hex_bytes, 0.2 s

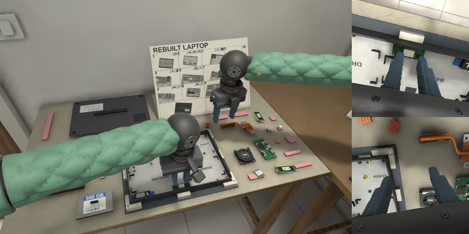R 178 532 602, 0 100 0, 93 0 38, 57. L 19 582 373, 1 100 0, -97 1 -25, 22. Camera 635, 1 66 75, 100 -1 0

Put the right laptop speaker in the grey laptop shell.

9216588468008008027AA6FF95970A8007FF83AC64
